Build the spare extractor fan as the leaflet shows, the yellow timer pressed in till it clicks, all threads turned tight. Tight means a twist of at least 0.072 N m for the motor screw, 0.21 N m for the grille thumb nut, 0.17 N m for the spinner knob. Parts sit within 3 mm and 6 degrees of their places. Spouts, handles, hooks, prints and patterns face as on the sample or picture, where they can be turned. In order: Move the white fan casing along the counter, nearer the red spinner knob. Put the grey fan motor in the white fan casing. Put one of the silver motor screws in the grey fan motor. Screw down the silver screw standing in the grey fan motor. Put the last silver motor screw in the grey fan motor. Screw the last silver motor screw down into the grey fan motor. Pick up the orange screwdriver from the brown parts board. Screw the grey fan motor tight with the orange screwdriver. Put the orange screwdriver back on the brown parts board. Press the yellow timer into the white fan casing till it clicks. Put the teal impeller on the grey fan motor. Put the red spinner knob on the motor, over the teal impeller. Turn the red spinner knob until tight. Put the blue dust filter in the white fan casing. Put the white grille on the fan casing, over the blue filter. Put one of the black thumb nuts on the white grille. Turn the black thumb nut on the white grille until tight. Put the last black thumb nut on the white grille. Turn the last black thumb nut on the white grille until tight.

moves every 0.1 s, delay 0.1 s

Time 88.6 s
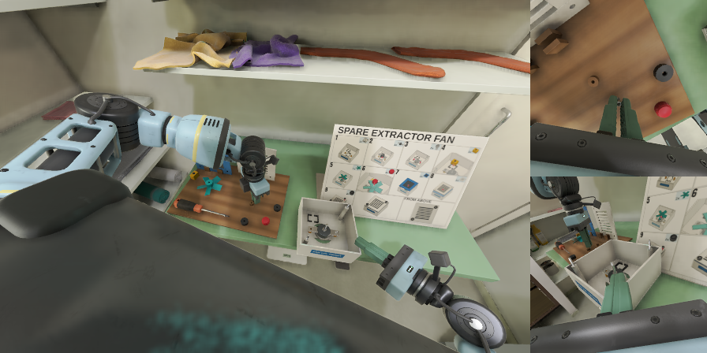C548 R564619298442525577580500560000e586623181 L492630341500600500551500414008e421550331

L518467490500495501500
L529468485500493500500
L536472481500491500500
L540476478500489500500e537487505
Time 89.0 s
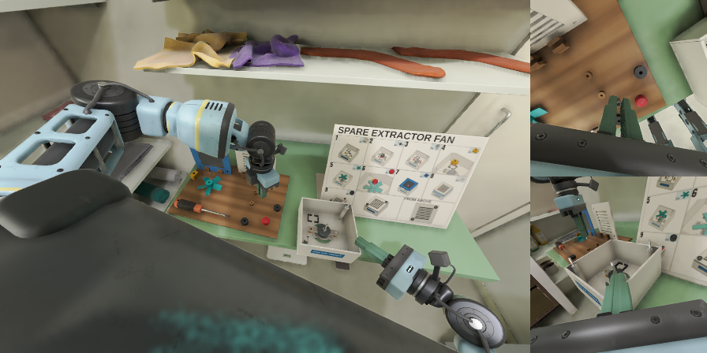C548 R564619298442525577580500560000e586623181 L504615335500600500560500420008e430544333

L543482476500488500500e542489503
L544488475500488500500e544494500
L545496475499487500500e546499498
L544506475499488500500e547504496
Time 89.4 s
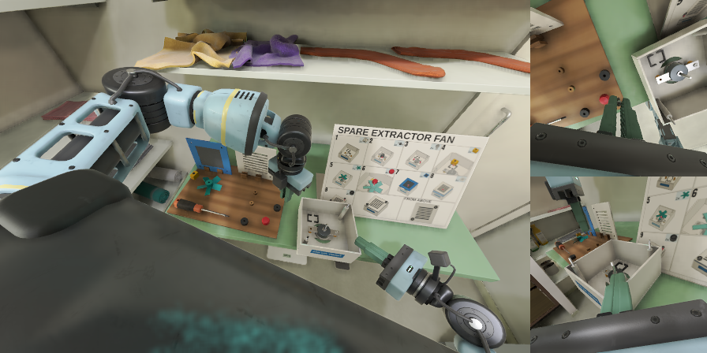C548 R565619298442526577580500560000e586623181 L521609325500600500572500431008e449541333

L539515477500489500500
L532520482500491500500
L519526489500495499500
L507528496
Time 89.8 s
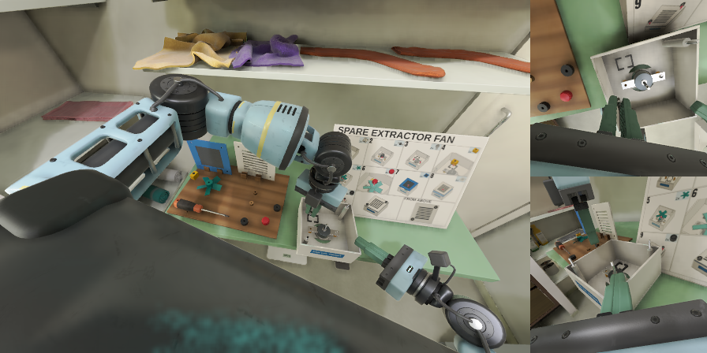C548 R564619298442525577580500560000e586623181 L537616316499600499582500443008e465546330

L501522499
L500514500500500500500
L500507500
hold
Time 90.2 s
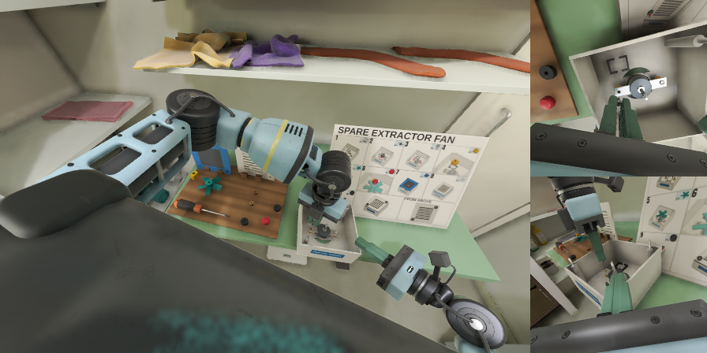C548 R564619298442525577580500560000e586623181 L537625316500600500583500444008e466550330

hold
L500507500501500500500
L501514499503500500500
L501515499
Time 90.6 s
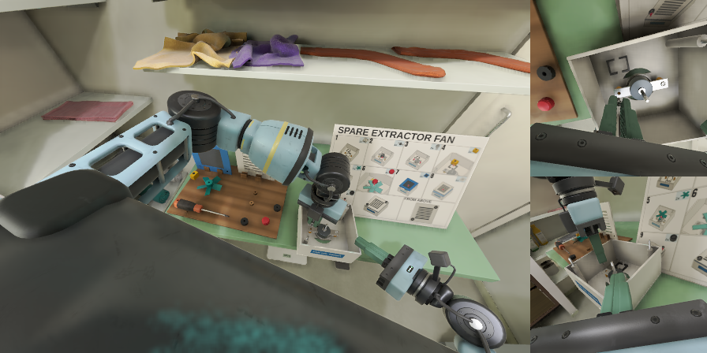C548 R564619298442525577580500560000e586623181 L537627316500600501583500444008e466551330

L500511500
L500509500
L500508500
L500506500
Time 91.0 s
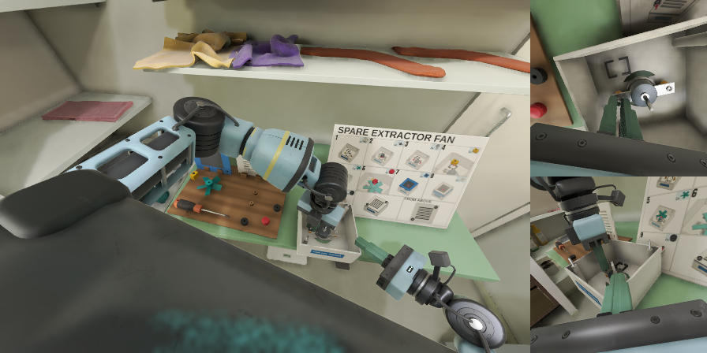C548 R564619298442525577580500560000e586623181 L538632316500600502582501443008e467554329

L500504500
hold
hold
L500501500500509500500
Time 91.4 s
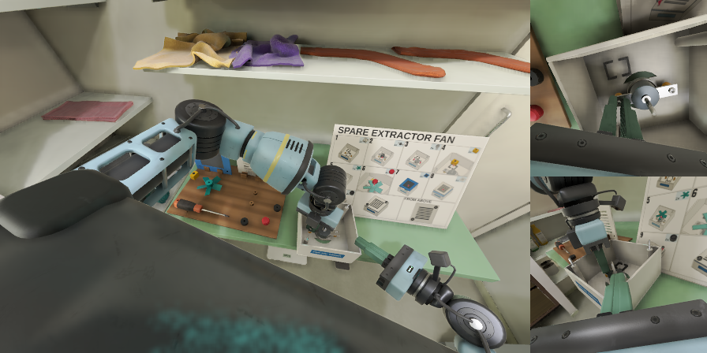C548 R564619298442525577580500560000e586623181 L538633316500600502583501444008e467554329

L500501500500520500500
L500501500500528500500
L500501500500534500500
L500501500500537501500
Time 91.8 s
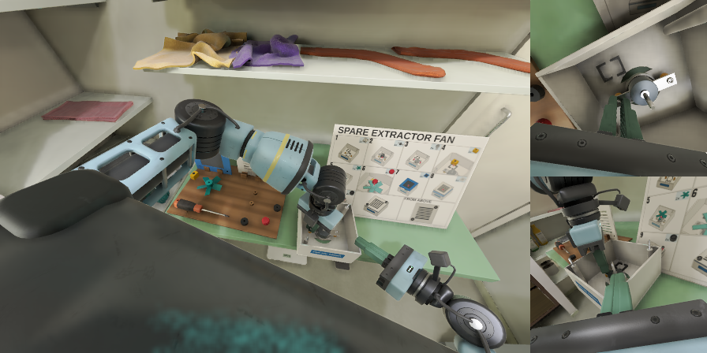C548 R564619298442525577580500560000e586623181 L538633316500600502560502420008e467554329

L500501500500536501500
L500501500500531500500
L500501500500524500500
L500501500500514500500e502496499
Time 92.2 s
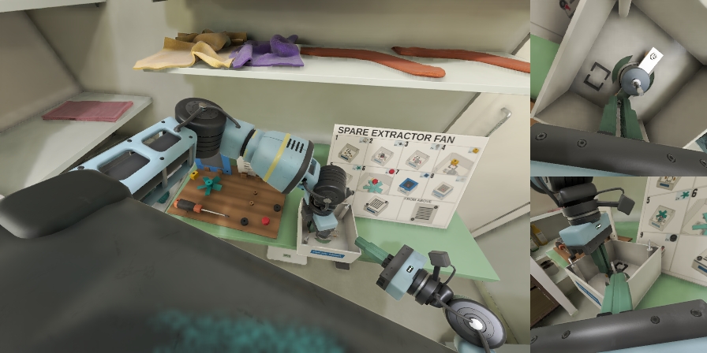C548 R564619298442525577580500560000e586623181 L538633316500600502511502401008e467553329

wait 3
L500501500500500500510
L500501500500500500506
hold
hold
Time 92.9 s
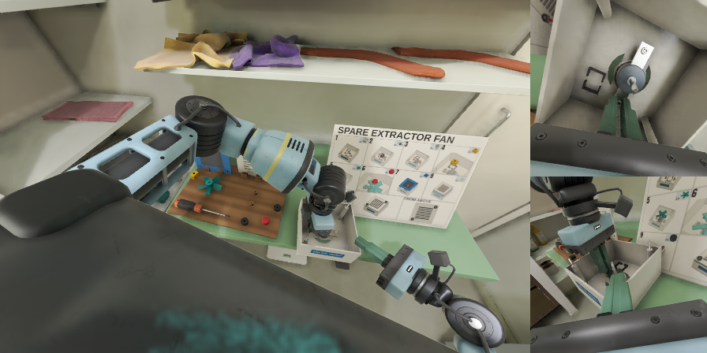C548 R565619298442525577580500560000e586623181 L538633316500600502506502400008e468553329

hold
hold
L501500501500492500500
L501500501500480500500
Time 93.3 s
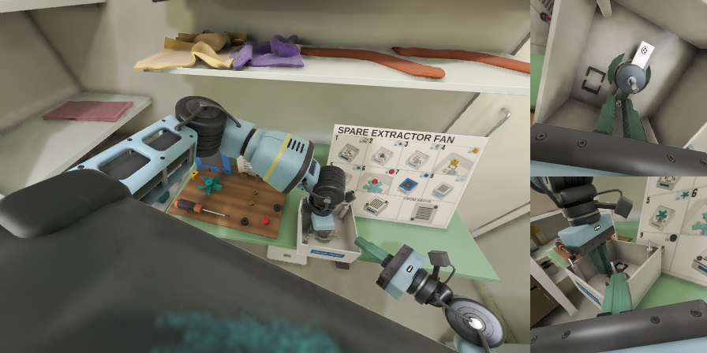C548 R565619298442525577580500560000e586623181 L538634316500600502511502401014e468553329

L500500500500466500500
L500500500500455500500
L500500500500449500500
L500500500500447500500
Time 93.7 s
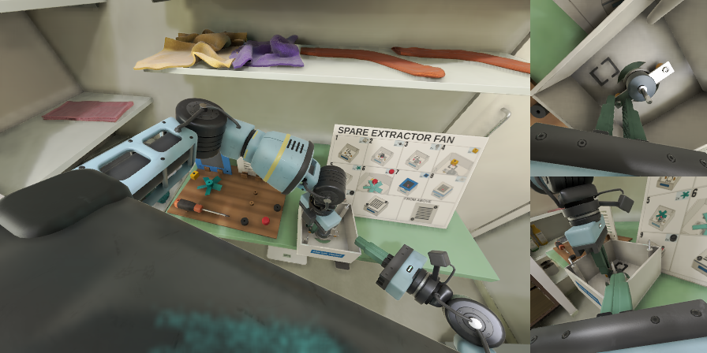C548 R565619298442525577580500560000e586623181 L538634316500600502568502426014e467554329

L500500500500447499500
L500500500500447499500
L500500500500447500500e500501500
L501500500500447500500
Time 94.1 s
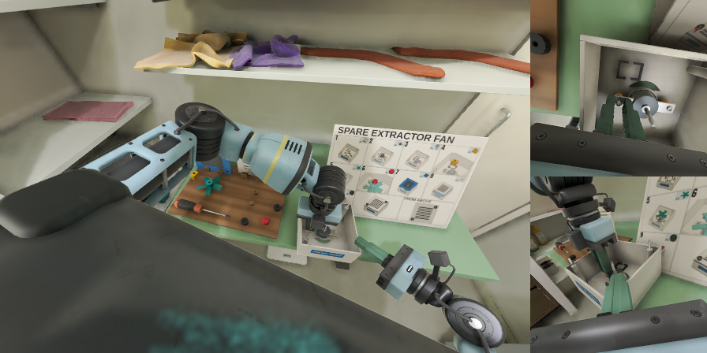C548 R565619298442525577580500560000e586623181 L538634316500600502600500498014e467556329

L501500500500447500500
L500501500500447499500
L500501501500447499500
L500500501500447500500
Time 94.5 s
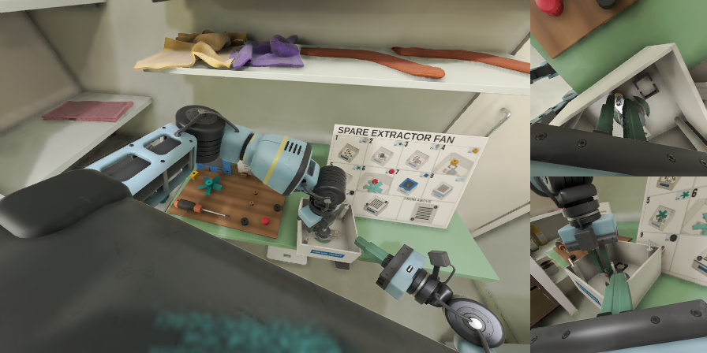C548 R565619298442525577580500560000e586623181 L538634316500600503570498571014e466558329

L500500500500446500500e500502500
L500500499500447499500
L500500500500447499500
L500500500500447500500
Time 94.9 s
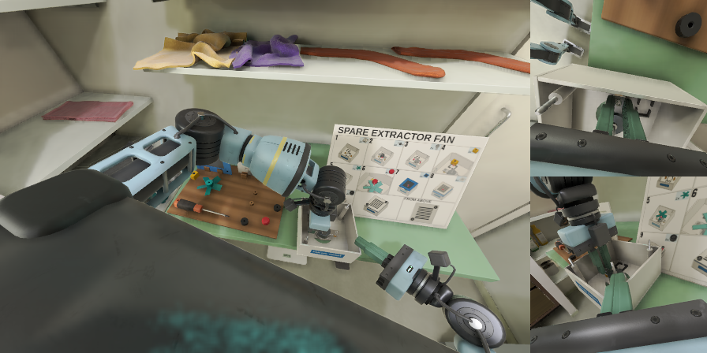C548 R564619298442525577580500560000e586623181 L537633316500600503497497600014e465559329

L501500500500447500500
L501500500500447500500
L500501500500447500500
L500500500500447499500e498504500
